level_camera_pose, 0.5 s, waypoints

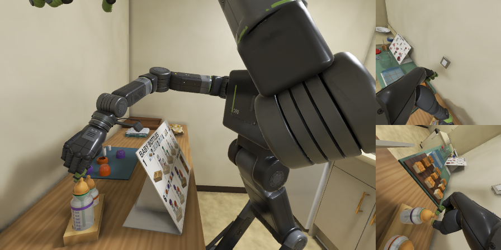R -279 288 433, -35 93 -5, 6 -3 -100, 6, tips 15 31 125, 16 59 126, 6 44 69, -10 41 61, -22 40 55. L -177 -104 298, -70 58 41, 43 -12 90, 96, tips 15 12 123, 21 -106 124, 4 -106 125, -13 -107 122, -28 -104 102. Base. Camera 1300, 2 26 97, 100 -9 0
R430572358465593495506497400006t500500500i500500500m500500500r500500500l500500500 L456474325430558541543488590096t500500500i500500500m500500500r500500500l500500500 B500500500

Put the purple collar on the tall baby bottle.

R413568390479598503450492414015t500494499i499508499m500499504r500500503l501500503
